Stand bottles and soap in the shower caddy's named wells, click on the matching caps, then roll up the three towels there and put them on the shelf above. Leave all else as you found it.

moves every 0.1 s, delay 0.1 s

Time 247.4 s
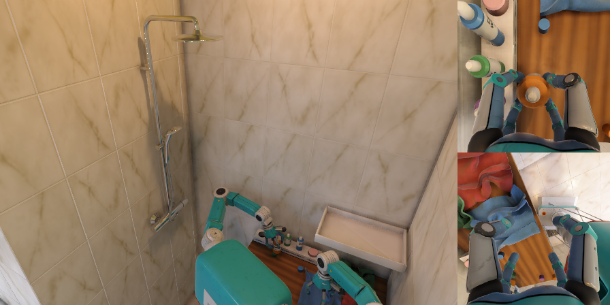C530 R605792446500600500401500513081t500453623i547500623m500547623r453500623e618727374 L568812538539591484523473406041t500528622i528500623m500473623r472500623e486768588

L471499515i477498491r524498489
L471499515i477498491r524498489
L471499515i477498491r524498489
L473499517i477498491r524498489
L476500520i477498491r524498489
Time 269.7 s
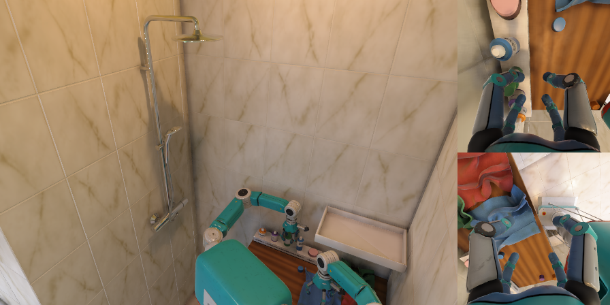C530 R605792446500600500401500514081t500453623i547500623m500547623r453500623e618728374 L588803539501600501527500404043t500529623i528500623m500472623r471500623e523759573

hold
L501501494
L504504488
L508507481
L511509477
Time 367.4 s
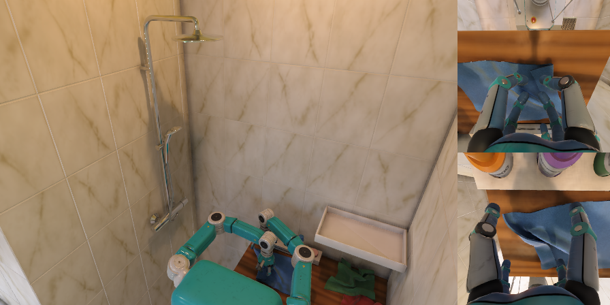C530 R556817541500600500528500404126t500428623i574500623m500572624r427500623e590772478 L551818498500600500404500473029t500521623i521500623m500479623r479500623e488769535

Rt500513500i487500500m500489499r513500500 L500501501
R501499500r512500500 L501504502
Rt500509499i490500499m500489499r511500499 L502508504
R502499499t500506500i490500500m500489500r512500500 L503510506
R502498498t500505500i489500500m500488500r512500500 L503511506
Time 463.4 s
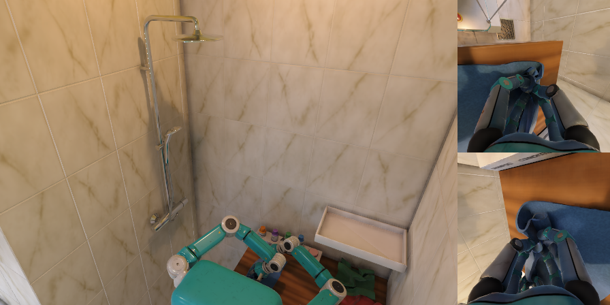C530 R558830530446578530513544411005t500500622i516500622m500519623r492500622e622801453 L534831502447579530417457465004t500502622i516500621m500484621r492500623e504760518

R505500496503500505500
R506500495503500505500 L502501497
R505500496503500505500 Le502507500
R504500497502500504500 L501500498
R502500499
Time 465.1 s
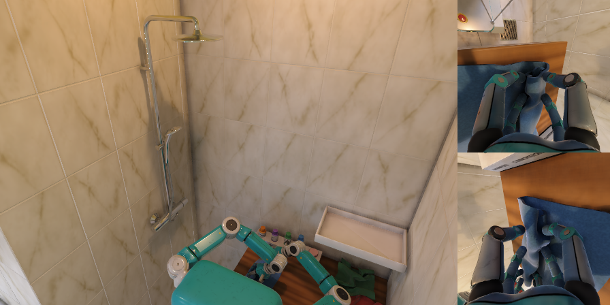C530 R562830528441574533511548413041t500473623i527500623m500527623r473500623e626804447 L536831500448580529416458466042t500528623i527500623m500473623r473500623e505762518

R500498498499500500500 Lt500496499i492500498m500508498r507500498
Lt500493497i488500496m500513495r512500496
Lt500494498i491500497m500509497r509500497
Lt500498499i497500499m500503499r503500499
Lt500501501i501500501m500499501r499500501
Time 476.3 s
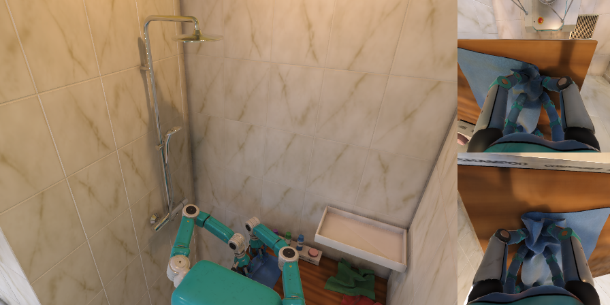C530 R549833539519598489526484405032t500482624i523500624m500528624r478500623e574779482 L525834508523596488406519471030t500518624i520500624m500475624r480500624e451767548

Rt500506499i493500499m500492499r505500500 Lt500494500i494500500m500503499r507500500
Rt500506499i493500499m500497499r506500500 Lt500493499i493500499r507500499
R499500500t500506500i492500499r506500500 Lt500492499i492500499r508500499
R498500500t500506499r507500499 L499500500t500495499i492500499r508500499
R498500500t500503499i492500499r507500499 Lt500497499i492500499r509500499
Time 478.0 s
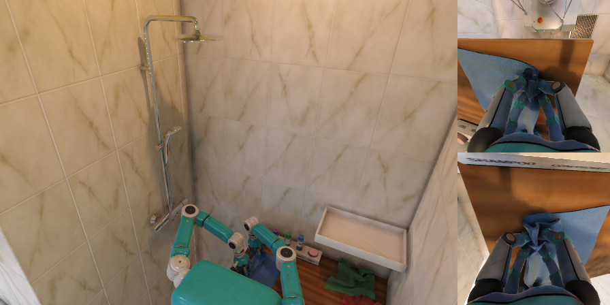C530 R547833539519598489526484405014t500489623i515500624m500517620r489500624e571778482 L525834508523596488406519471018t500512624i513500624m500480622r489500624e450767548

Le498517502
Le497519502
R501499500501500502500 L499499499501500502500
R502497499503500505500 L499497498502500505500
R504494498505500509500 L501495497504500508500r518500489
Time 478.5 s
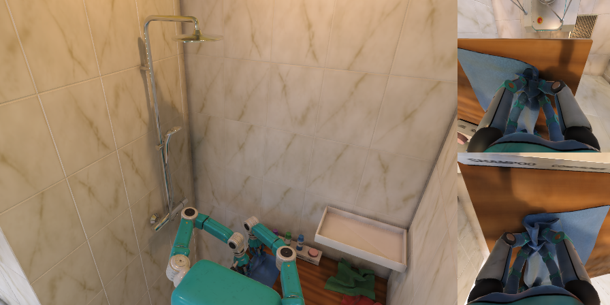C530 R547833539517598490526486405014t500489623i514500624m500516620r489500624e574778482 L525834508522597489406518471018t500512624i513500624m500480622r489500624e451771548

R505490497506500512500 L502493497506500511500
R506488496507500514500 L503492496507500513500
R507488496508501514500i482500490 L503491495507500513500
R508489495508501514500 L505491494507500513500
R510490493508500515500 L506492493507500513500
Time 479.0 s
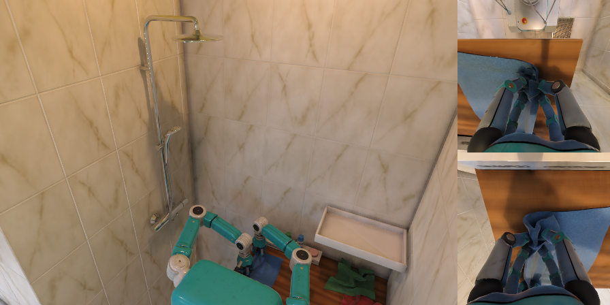C530 R550828538493600504527506404013t500489623i514500623m500516620r489500623e594779477 L526830507499600501404499472017t500512624i513500624m500481622r489500624e466765545

R512490492508500515500 L508493492507500513500
R512491492507500515500 L509494492507500513500e536489483
R512493492507500514500 L509495492507500513500e536487480
R513496492508500514500 L508496492507500513500
R513497492508500515500 L509497491507500513500
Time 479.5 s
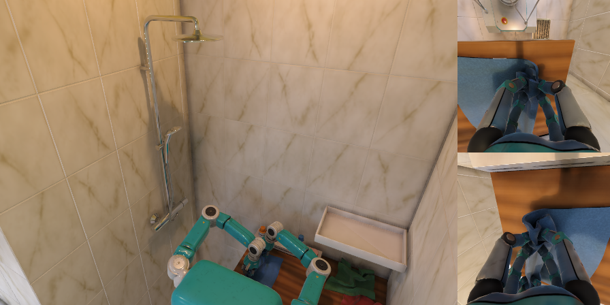C530 R555825534467593518523526406013t500489623i513500623m500515620r489500623e612787466 L530828504476596514406481471016t500512624i513500624m500482621r489500624e484759535

R513500492508501515500 L509499491507500513500
R513502492508501514500 L509501492507500513500
R512503492508500514500 L509502492507500513500
R511505493507500513500 L509504492507500512500e527512478
R511507493506500511500 L509506492506500511500
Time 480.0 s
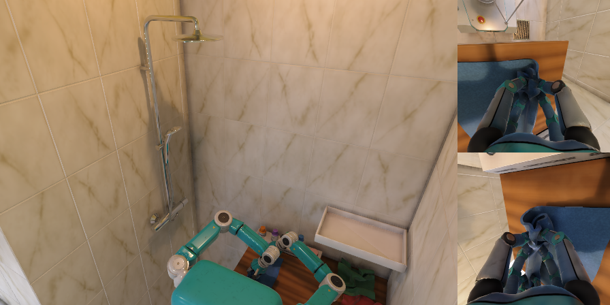C530 R560827530446578530514544411013t500489623i513500623m500515619r489500623e623799452 L535829501455585526413464467016t500512624i512500624m500482621r489500624e500761524

R509506495505500509500 L507505493504500509500
R507504496504500507500m500493497e504509491 L504503495503500506500e513512488
R504501497502500504500e502511491 L502502497502500504500e507511494
R502500499
hold
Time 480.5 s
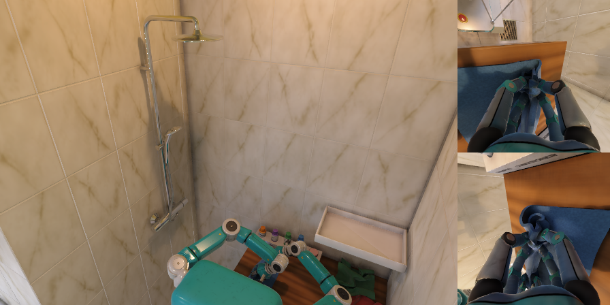C530 R563830528438571534509550414013t500488623i513500623m500515619r489500623e626805446 L537831500446579530417456465016t500512624i512500623m500483621r489500624e506767518

L499499498
hold
Rt500510495i487500493m500495498r513500492 Lt500489493i486500492m500509496r514500491
Rt500498498i499500498m500503501r500500497 L500499498500500499500t500501497i499500497m500501500r500500497
R501499499t500488499i511500500m500509503r488500499 Lt500512499i511500500m500493502r488500499
R501499499500501499500t500486500i513500501m500510504r485500500 L501499497499500499500t500514499i514500500m500492502r485500499
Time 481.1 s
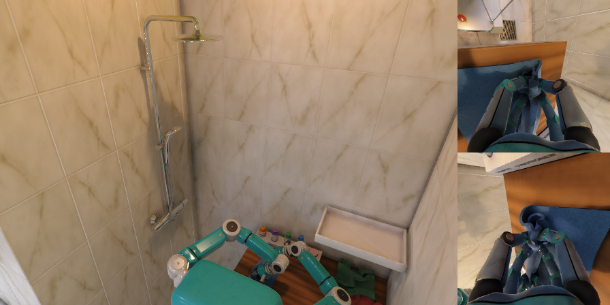C530 R563830529438571534509550414021t500485622i516500622m500519621r486500622e626805446 L537831499447579530417457465022t500516623i516500623m500480622r485500623e506766518

Rt500486501i513500501m500510503r485500501 L501499498499500498500t500513500i514500500m500492502r485500500
R500498498500500499500t500494500i507500500m500505501r492500500 L501498498t500506500i508500500m500494501r491500500e501496499
R500498498499499499500i502500500m500502500r497500500 L501498499500500498500t500501500i503500500m500497500r497500500e500495499
R500498498499500499500t500501500 L501498498499500498500i499500500m500499500e499496500
R499499499500500499500 Lt500498500m500503500r502500500
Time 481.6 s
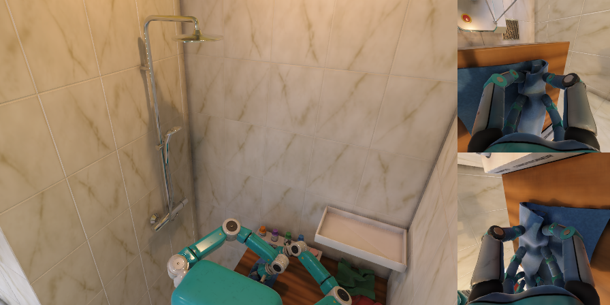C530 R563830528439572534510549413040t500473623i527500623m500527623r473500623e626805447 L538831499450582528415459466041t500527623i527500623m500473623r473500623e506765518

R500499499500500499500t500503499i495500498m500494498r505500498 L500498499t500495498i493500498m500508498r507500498
Rt500507498i490500497m500489497r510500497 Lt500491497i488500496m500514495r512500496
Rt500505499i492500498m500491498r508500498 Lt500494498i491500497m500510497r508500498
Rt500502500i497500500m500496500r503500500 Lt500498500i497500500m500503500r502500500
Li501500501m500499501
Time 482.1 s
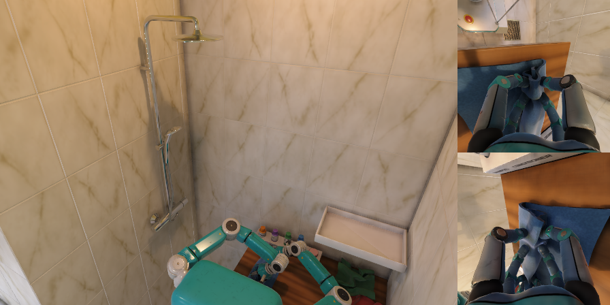C530 R563830528440573534510548413027t500478622i520500622m500519622r480500622e626804447 L538830499450582528415459466025t500521622i519500621m500482621r480500621e506765518

Rm500501501r499500501 Lt500501501i502500501m500498501r498500501
Ri501500501 Lt500501501i502500501m500498501r498500501
Rm500501501r499500501 Li502500501m500498501r498500501
Ri501500501 Li502500501r498500501
Rm500501500
Rt500499501 Lm500499501
Rm500501500 L500499499500500499500
R500496498499500498500t500497500i503500500m500503500r497500500 L501496499499500498500t500503501i503500501m500496501r497500501
R502492498497500495500t500492501i509500501m500510501r491500501 L502492498498500496500t500509501i509500501m500490501r491500501e497489501
R504487497495500491500t500488501i514500501m500515501r486500501 L504488497496500493500t500513501i514500501m500485501r487500501e494481502
R505484496494500488500t500489500i513500500m500513500r488500500 L505484497494500490500t500512500i512500500m500487500r488500500e489481507
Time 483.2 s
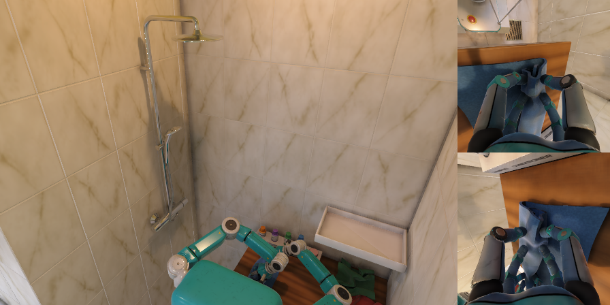C530 R565827527445578530513544411044t500470623i528500624m500528623r472500623e626800449 L540828498455586525413464468044t500530623i528500623m500472624r471500623e504760519

R503485498493500486500r492500500 L503484498494500488500t500507500i508500500
R500488500493500486500m500504500 L500487500494500488500
R497491501493499486500t500499500 L498491501494500488500
R497494502492500486500 L498494501493500488500
R496495503492500486500 L497495501493500489500
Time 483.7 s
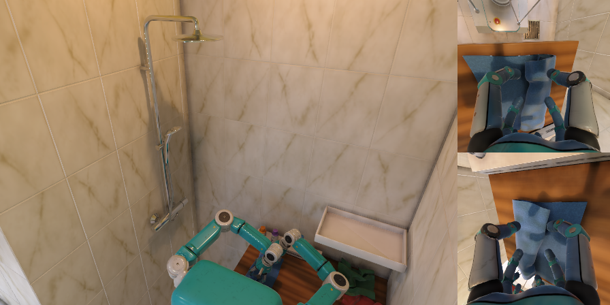C530 R566822527465591520522529407059t500464623i536500623m500536623r464500623e621787458 L541823498473595516407478471059t500536623i536500623m500464623r464500623e494755527

R495496503493500486500 L496495501494500489500e477505519
R494496503493500486500 L496495501494500488500e476507519
R494496503493500486500 L495496502494500488500
R494496503493500486500 L495496503494500489500
R495496503493500486500 L495496502493500489500
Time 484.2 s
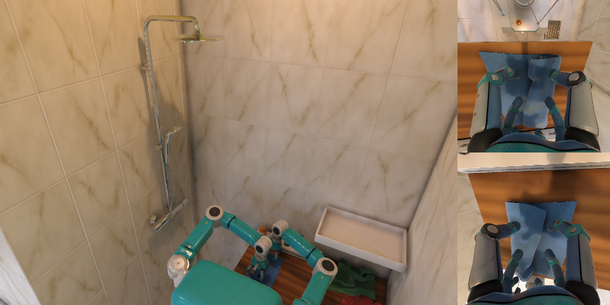C530 R564821529489599506526509404059t500463623i537500623m500536623r464500623e609777469 L539821499494600504404495472059t500536623i536500623m500464623r463500623e482758537

R495496504493500486500 L496496502493500488500
R494497504493500486500 L495496502494500488500
R495497503494500488500 L496497502495500491500
R497497501496500492500 L497497501496500494500
R499497500498500496500 L499498500498500496500
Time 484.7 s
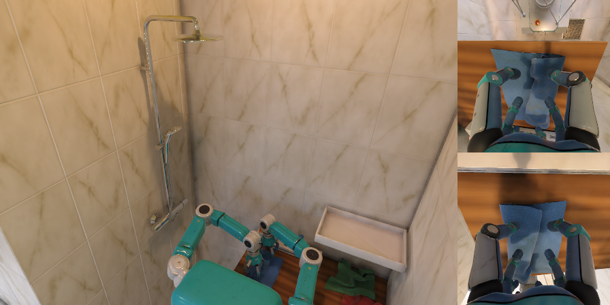C530 R562820531512599493526490404059t500463623i537500623m500536623r464500623e596772476 L537820500513599493405510472059t500536623i536500623m500464623r463500623e469762543

hold
hold
hold
R503500498501499500500t500501500i499500500m500499500r501500500 L502499497501500501500t500499500i499500500m500501500r501500500
R507502497503499501500t500504499i493500499m500493499r507500499 L505500493501500502500t500495499i493500499m500507499r506500499
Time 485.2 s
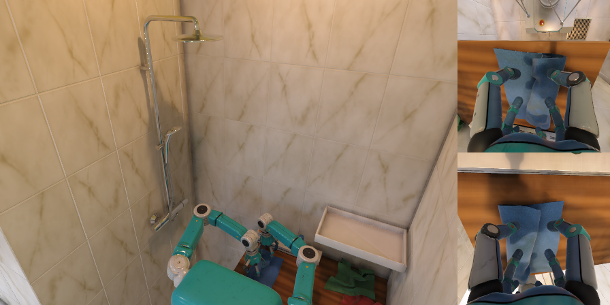C530 R562819531514599492526489404059t500464623i537500623m500536623r464500623e596772476 L538820500515599492405512472059t500536623i536500623m500464623r463500623e469762543

R513503496505500502500t500503500i497500500m500497500r503500500 L510502488502500504500t500497500i497500500m500503500r503500500
R516504495507500503500t500504500i495500499m500494499r506500499 L512503486503500505500t500496499i495500499m500505499r505500499
R518504494508500504500t500501500i500500501m500501500r499500500 L513503485503500505500t500500501i501500500m500499500r500500501
R518504493508500504500 L514503484503500504500t500501500
R518504494507499503500t500499500 L514503484503500504500
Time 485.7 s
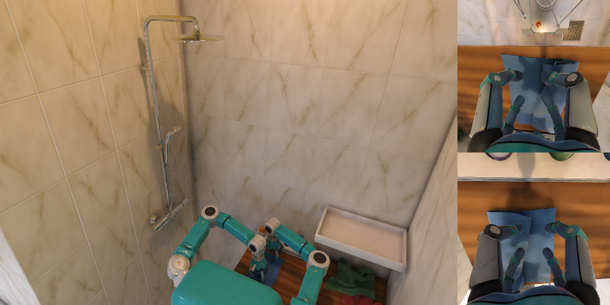C530 R571822528509599505527502404051t500468623i533500623m500532623r468500623e609774469 L544822493507600496404506472052t500533623i532500623m500468623r467500623e482761537

R517506495507499503500 L513504485503500505500
R511511496505500503500 L510506487502500504500
R505515498 L508509488501500503500
R500517501501500500500 L503513494501500502500
R498516502 L499516498
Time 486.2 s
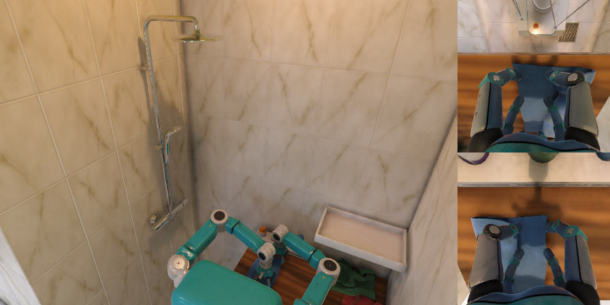C530 R576829528506599512527510404052t500467623i533500624m500533623r467500623e616779464 L549827487500600500404500472053t500534623i533500623m500467623r467500623e492763531

R492512504 L496517500
R487506506 L494516501t500499500
R489505505 L495513501
R496505502 L498509500
R499504499 L500504499
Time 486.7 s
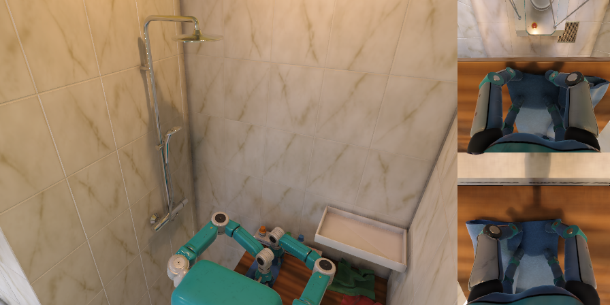C530 R572835530506599512527510404052t500467623i533500624m500533623r467500623e612782466 L547835487500600500404500473053t500533623i533500623m500467623r467500623e492767532

hold
Rr500500501
hold
R500500499m500501501 Li500500501m500500501
R501498499498500501500
R501496497497500502500
R502496493496500502500m500501501r499500500 Lr501500499
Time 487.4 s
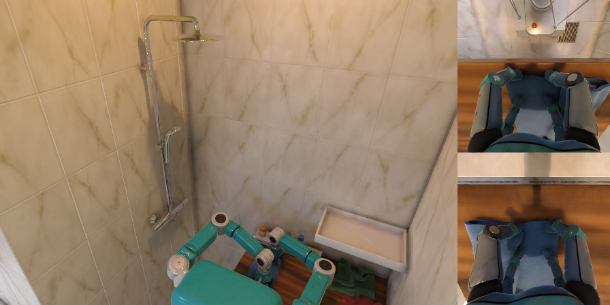C530 R572834530505599510527509404052t500467623i533500624m500533623r467500623e612782467 L547835487500600500404500473052t500533623i533500623m500467623r466500623e492767532

R502496489495500502500 Li501500500
R497497493496500502500
R491498500m500499500
R490499504501500500500
R494499505503500499500r501500500
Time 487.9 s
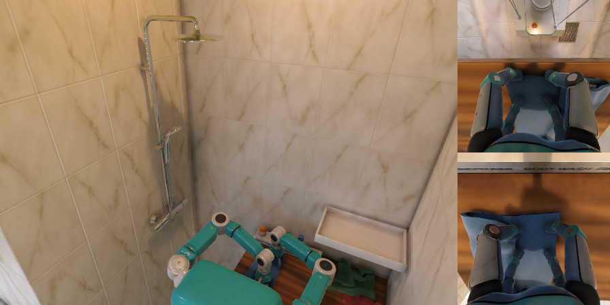C530 R570834528502600505527504404053t500467623i533500624m500534624r466500623e611782467 L547835487500600500404500473052t500533623i533500623m500467623r467500622e492767532

R502499505505500497500 L500500499r500500501
R508500504506500497500 Lm500499500
R507502501504500498500
R503504499
R500503500
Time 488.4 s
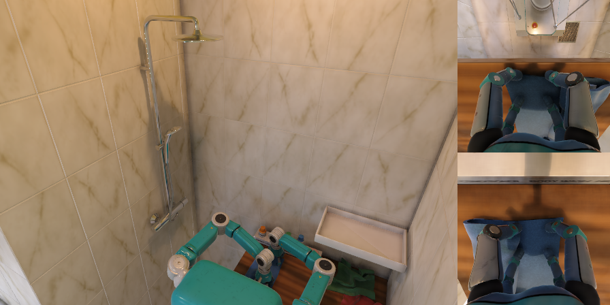C530 R572834530506599512527510404052t500467623i533500624m500533623r467500623e612782466 L547835487500600500404500472052t500533623i533500623m500467623r467500623e492767532

hold
Li501500500
Lm500500499
Rt500503501i495500500m500496500r505500500 Lt500496500i496500500m500504500r505500500
Rt500504501i494500500m500495500 Lt500495500i495500500m500505500
R501502499t500505500i494500500r505500500 L500500500t500495500r505500500
R501502499500500500500t500506500i494500500m500495500r506500500 Lt500495500i495500500m500505500r506500500
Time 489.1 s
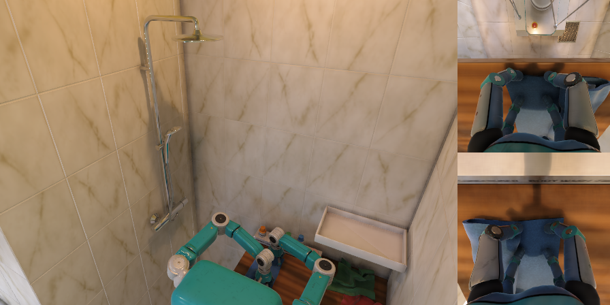C530 R572835530506599512527510404048t500470624i529500624m500531623r470500623e612782466 L547835487500600500404500472047t500529623i530500623m500469623r470500623e492767532

Rt500506500i494500500m500495500 Lt500495500i495500500m500505500
Rt500506500i494500500m500495500r506500500 Lt500495500i495500500m500505500r506500500
R500501500500500500500t500506499i494500499m500495500r506500499 Lt500495500i495500500m500506499r506500499
R500501500499500500500t500506499i494500499m500495500r507500499 L500500499t500495500i495500500m500506499r507500499
Rt500505500i494500500m500495500 Lt500495500i495500500m500506499r507500499
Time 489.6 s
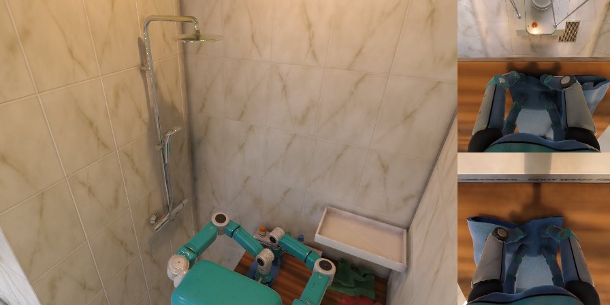C530 R572835529506599511527509404035t500478623i521500623m500527623r475500624e612782467 L547835488500600500404500472035t500522623i524500623m500473624r473500624e492767532

Rt500504500i495500500m500494500r506500500 L500500499t500495500i495500500m500506500
R501501499500500501500t500504500i495500500m500495500r505500500 Lt500495500i495500500m500505500r506500500
Rt500505500i494500500m500495500r506500500 Lt500495500i495500500m500505500r506500500
Rt500505500i494500500m500494500r507500499 Lt500495500i494500500m500506500r506500500
R500501500499500500500t500505500i494500500r507500499 Lt500495500i494500500m500506500r508500499
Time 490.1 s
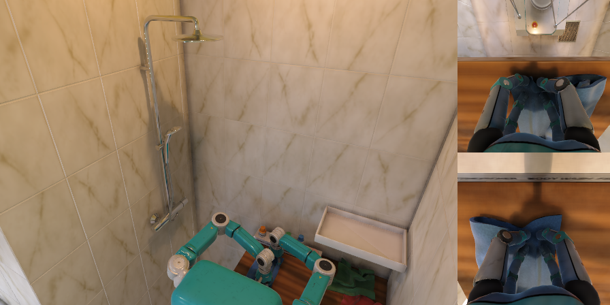C530 R572835529505599510527508404023t500485623i513500624m500522623r480500624e612782466 L548835488500600500404500472021t500514623i518500624m500480624r478500624e492767532

Rt500505500i494500500m500494500r507500499 Lt500495500i494500500m500506500r508500499
R501501500t500505500i494500499m500494499r507500499 L500501499t500494499i493500499m500507499r503500498
Rt500505500i494500499m500493499r508500499 Lt500494500i493500499m500508499
R501501500499500500500t500506499i493500501m500493499r503500498 Lt500494500i493500499m500509499r500500499
R501501499t500507499i493500501m500494499r503500498 L499501499t500494499i493500499m500503498
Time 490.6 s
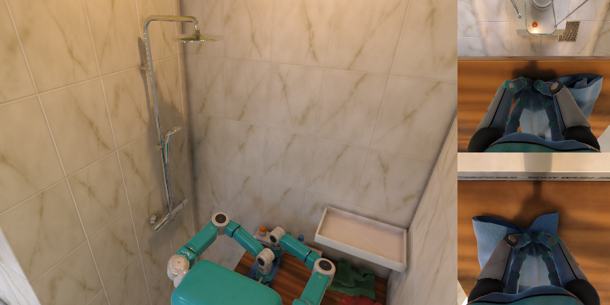C530 R572835529504600509528507404012t500491624i507500624m500516624r483500625e612782467 L548835488501600500404501472011t500509624i512500624m500484625r481500623e492767532

R501501499t500502499i492500500m500494500 Lt500498499i492500499
Rm500494500 Lt500495498i495500498m500506498r502500499
Rm500494500r503500499 Lt500490495i488500493m500514494r510500496
Rm500493499 Lt500485492i482500488m500521490r517500492
Rm500491499 Lt500482489i477500485m500525486r520500489
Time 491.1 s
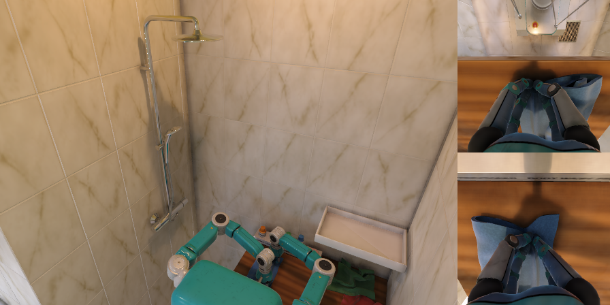C530 R572834529504600508528507404007t500490625i503500626m500511625r482500624e612782467 L548835488501600500404501472008t500507625i509500624m500486624r483500623e492767532

Rm500490500
Ri497500499m500490500 Li479500486r516500491
Rt500506497i492500496m500489495r506500497 L499501500
Rt500512494i483500491m500483488r513500494
Rt500516491i475500485m500476481r519500490
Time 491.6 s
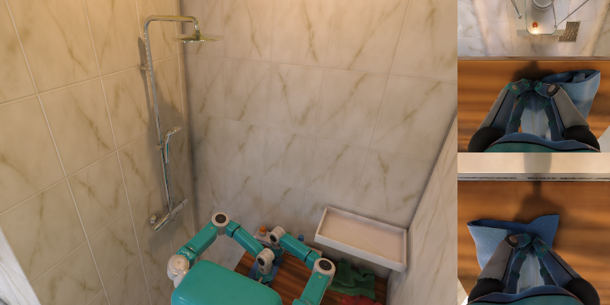C530 R572834529504600508528507404003t500491624i503500626m500508628r487500622e612782467 L548835488501600500404501472006t500506624i508500624m500487624r486500621e492767532

R500501499499500501500t500516490i475500484m500474480r516500490 L499499500
R500497499t500516490m500474482r513500492 L499496500
R500492499499500500500r514500492 L498491499500500500500
R499486498498500499500 L497486499500500499500
R497483498496500498500 L496483499498500497500
